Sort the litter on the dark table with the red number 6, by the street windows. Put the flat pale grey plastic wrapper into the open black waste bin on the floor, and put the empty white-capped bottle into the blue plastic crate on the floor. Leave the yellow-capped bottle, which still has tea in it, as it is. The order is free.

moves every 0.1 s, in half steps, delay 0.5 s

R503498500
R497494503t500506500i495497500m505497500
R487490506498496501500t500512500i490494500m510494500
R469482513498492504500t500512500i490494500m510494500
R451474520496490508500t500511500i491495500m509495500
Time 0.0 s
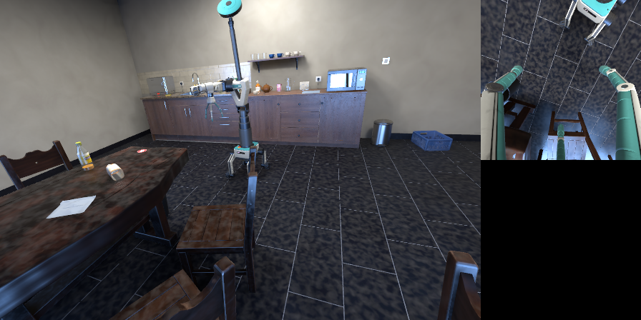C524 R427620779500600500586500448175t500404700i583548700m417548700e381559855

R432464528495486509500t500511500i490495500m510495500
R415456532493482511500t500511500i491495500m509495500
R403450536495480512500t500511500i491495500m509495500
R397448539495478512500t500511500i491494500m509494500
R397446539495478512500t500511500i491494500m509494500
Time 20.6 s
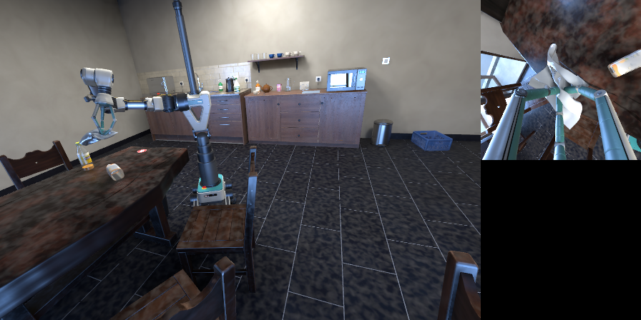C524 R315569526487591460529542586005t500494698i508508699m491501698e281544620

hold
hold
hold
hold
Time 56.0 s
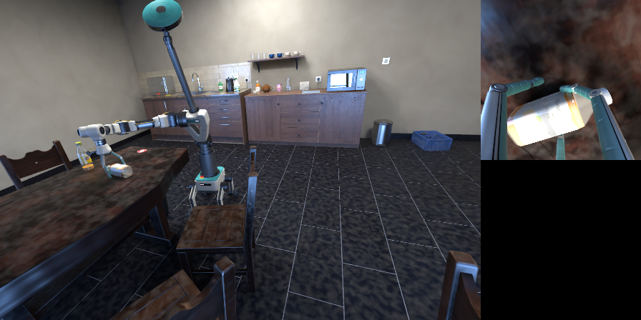C524 R276648572500600500481500598073t500455699i505499699m432539699e269594660

Rt500503500
Rt500494502i496512503m510491501
Rt500489502i501515505m503494500
Rt500492501i498513503m506493500
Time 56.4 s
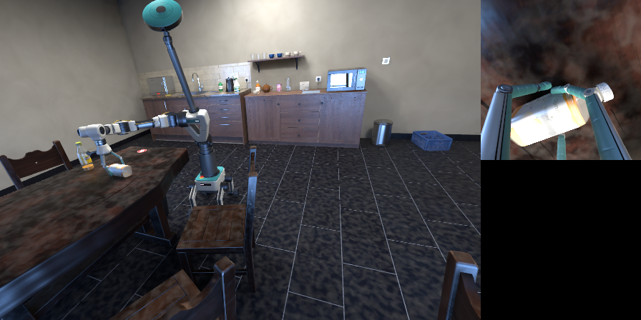C524 R276648572500600500481500598063t500473696i495483692m441536700e269594660

R504494502t500504499i487504496m517487500
R504484502t500512498i480497491m526483500
R504468502t500510498
R503446503497502500500t500508498m527482499
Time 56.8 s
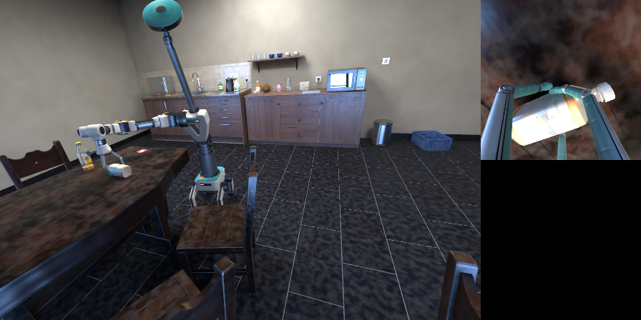C524 R276648572500600500481500598064t500471698i495484694m442537700e269594660

R503426503496502501500t500505499i487506496m525483499
R504402505493500504500t500496502i497512503m512490501
R504384505489500506500t500492503i501515505m507493501
R505372506484500508500t500493502
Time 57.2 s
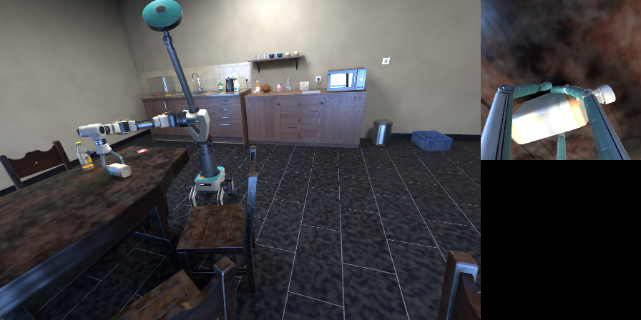C524 R276647572500600500481500598063t500474697i494483693m442536699e269594660

R506366508481500511500t500500499i492507498m513489500
R505364509477500514500t500509497i481499492m523484500
R506364511475500513500t500512497i478497490m528482499e499442524
R510368515473500515500e497434537
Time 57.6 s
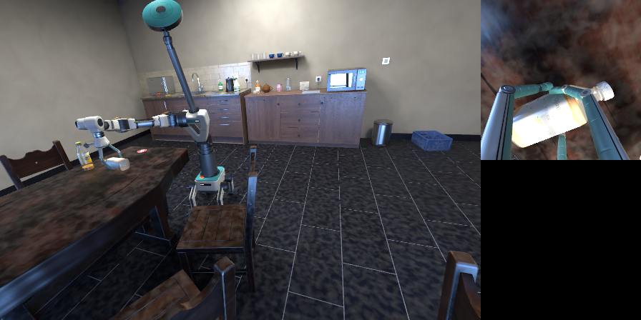C524 R276634572499600497482503598062t500473698i495484695m442537699e269589660

R513374525473500515500t500504499i484504494m524483499
R524386542475500513500t500495502i495510501m511490501
R532402557476500512500t500491502i499513503m506493501
R537422570478500511500t500493502i497512503m507492501e479478562
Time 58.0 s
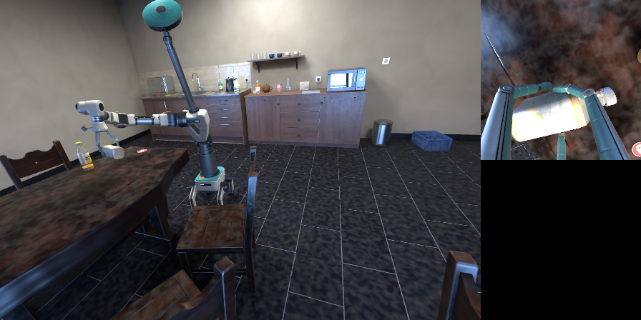C524 R276611572492599485481513597060t500474697i497485695m442536699e269580662

R537440570482500510500t500504499i487505496m518487500e479484562
R531460560487500506500t500513497i478497490m528482499e483492548
R523476541493500504500e490496529
R514488520e495502512
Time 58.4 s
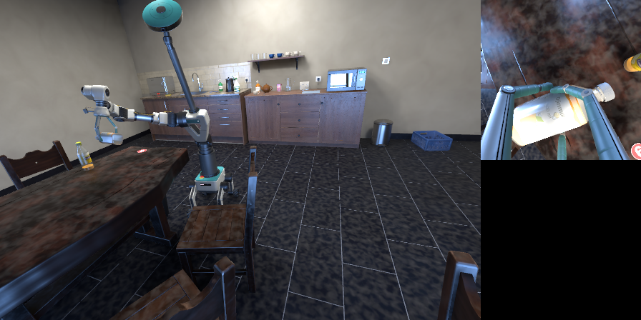C524 R278590576484594469479527594061t500473698i496485695m443537699e268570670

Rt500499500i489507498m517486500
R504494505500500500500t500491502i499512503m506492501
hold
Rt500498500i493509499m512490500
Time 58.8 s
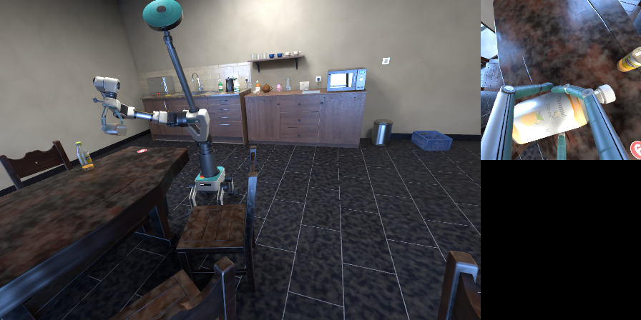C524 R283579587479589459478537590060t500476697i496484695m443536699e265566680

Rt500509498i482500493m523485500
R504496502t500512497i477497490m528483499
Ri479500491m527483499
R506496501t500504499i484504494m524483499
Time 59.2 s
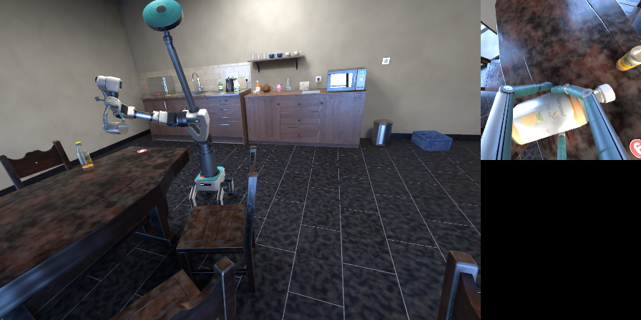C524 R284578588478588458477537590062t500470698i498487697m442536699e264566682

Rt500495502i495510501m511490501
Rt500491502i499513503m506492500
Rt500493502m507492501
Rt500504499i488505497m517487501
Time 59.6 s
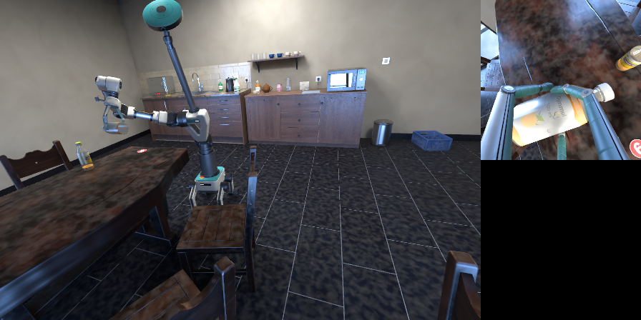C524 R284579588479588458477537590060t500475697i495484695m444536699e264566682

Rt500513496i478497490m527482499
Rt500511497
Rt500507498i481502493m527482499
Rt500501500i489507498m519486500
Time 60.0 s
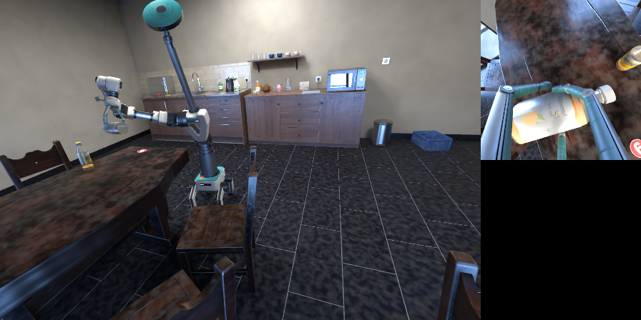C524 R284579588479588458477537590062t500469699i499488697m441536699e264566681

Rt500493502i499513503m507492501
hold
Ri496511501m509491500
Rt500506499i485502495m519487500
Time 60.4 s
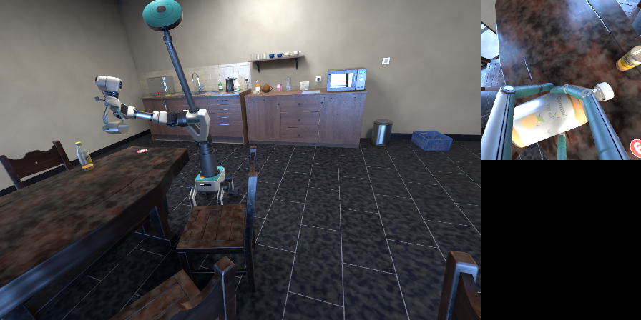C524 R284579588479588458477537590060t500476697i495484694m444536699e264566681

Rt500513497i477496490m529482499
hold
Rt500505498i482502493m526483499
Rt500496501i493509500m512489500
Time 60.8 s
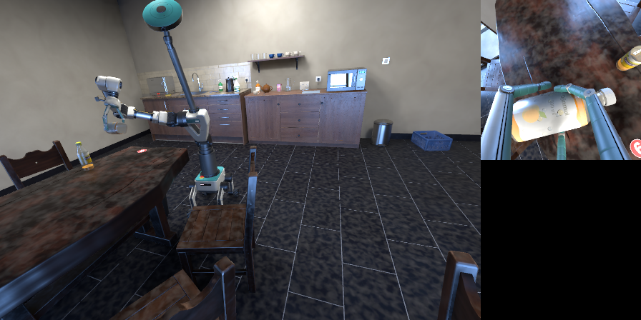C524 R284579588479588458477537590060t500469698i501490698m441536699e264566681

Rt500492502i497512502m507492501
hold
Rt500501500i490507498m514489500
Rt500510497i481500492m524484499
